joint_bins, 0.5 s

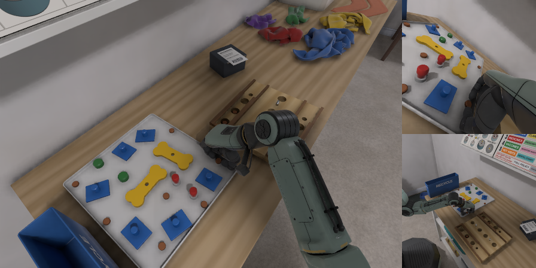R joints 28 10 101 20 -79 -32, 589 -170 5, 0 0 -100, 99 10 0, 11, tips 22 35 129, 23 78 131, 8 52 89, -13 49 79. Torso joints 609. Base. Camera 362 101 573, 47 -42 -78, -69 -72 -3

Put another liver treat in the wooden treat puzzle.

128 128 128 128 128 128 6 128 132 128 129 121 128 128 128 128 128 128 128 128 128 128 128
